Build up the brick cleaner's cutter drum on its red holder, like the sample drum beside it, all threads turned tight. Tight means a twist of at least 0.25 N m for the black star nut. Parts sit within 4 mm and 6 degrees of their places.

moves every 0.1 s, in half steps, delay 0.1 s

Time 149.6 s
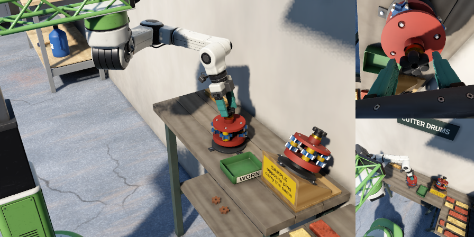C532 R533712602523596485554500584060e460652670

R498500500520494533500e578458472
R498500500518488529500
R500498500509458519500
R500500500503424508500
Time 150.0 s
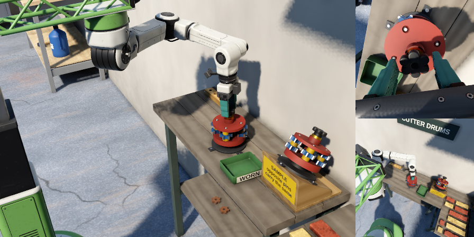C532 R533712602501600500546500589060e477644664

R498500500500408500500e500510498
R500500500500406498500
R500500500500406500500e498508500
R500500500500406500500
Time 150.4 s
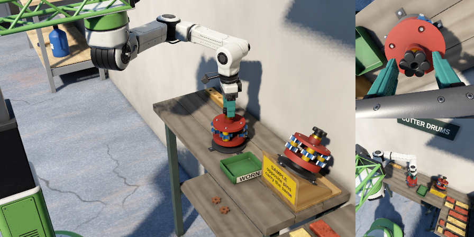C532 R533712602500600500480500598060e478646663

R500498500500406500500
R500500500500406500500e498510500
R500500500500406500500
R498498500500408500474
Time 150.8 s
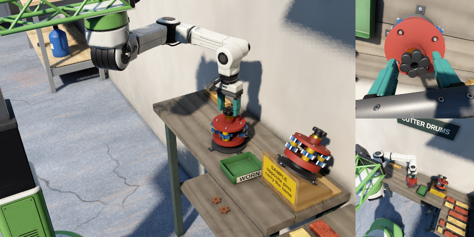C532 R533712602500600500416500555060e477649663

R498500500500418500500
R500500500500434500500e500508498
R500500498500462500500
hold
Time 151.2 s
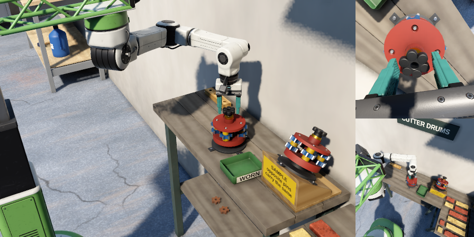C532 R533712602500600500401500511053e477652663

hold
hold
hold
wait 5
R500502498500546500500
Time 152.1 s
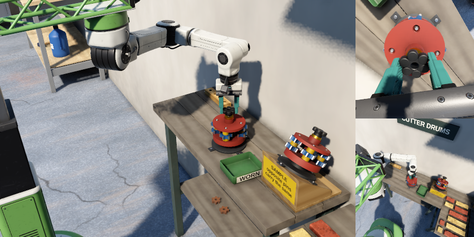C532 R533712602500600500400500509045e477652663

R500502498500590500500e502486502
R500502498500608500500
R498502498500610500500e504484500
R498502498500610500500
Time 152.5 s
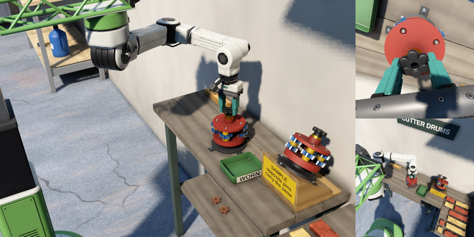C532 R533712602500600500432500573045e478648663

R498502498500608500500e504484500
R498502498500608500500
R498502498500610500500e502488500
R498502498500610500500
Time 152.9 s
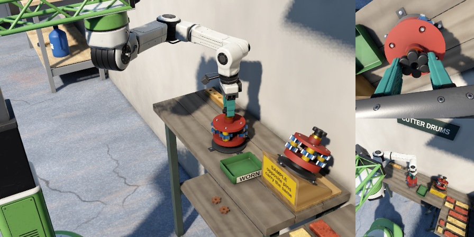C532 R533712602500600500496500600045e478646663

R498502498500610500500e502488500
R498502498500610500500
R498502500500610500500e502488500
R498502500500608500500
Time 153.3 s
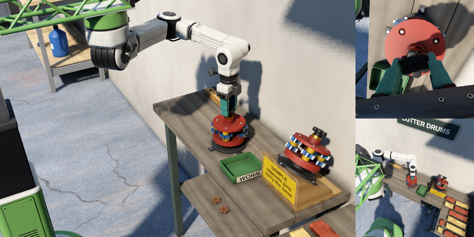C532 R533712602500600500570500571045e478644663

R498502500500608500500e504488498
R500502498500610500500
R500502500500610500500e504488498
R500502500500608500500
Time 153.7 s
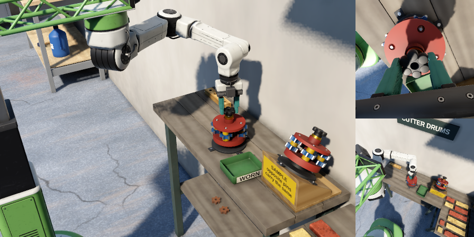C532 R533713602500600500600500498045e479641663

R498502500500608500500
R500502500500610500500e504490498
R500502500500610500500
R500502500500608500500
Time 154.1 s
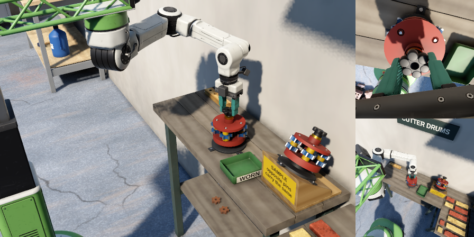C532 R533713602500600500559500419045e479638663

R500502500500608500500e502492500
R500502500500608500500
R500502500500606500515
R500502500500590500500e502498498
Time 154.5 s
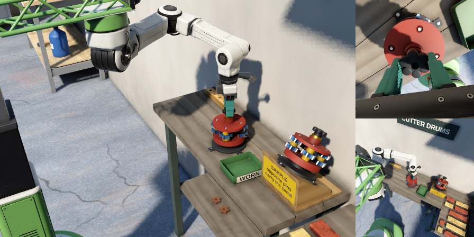C532 R533713602500600500493500400045e480637663

R500502500500568500500
R500502500500538500500
hold
R500498500500502500500
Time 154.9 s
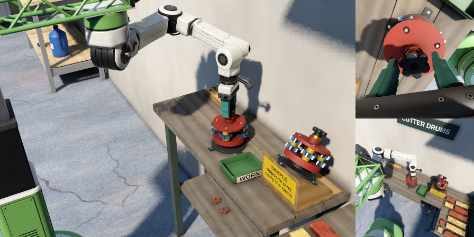C532 R532713602500600500453500412060e480637663

hold
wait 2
R500500500500456500500e502494500
R500500500500412500500
R500498498500396500500
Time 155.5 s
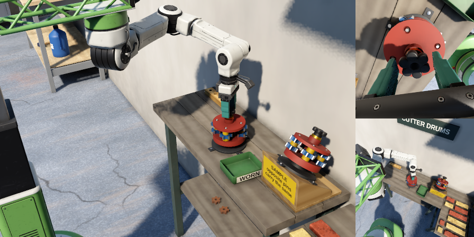C532 R533713602500600500464500407060e480637663

R500498498500396500500
R498500500502396500500e500504500
R498500500502396500500
R500500500500396500500e500502500
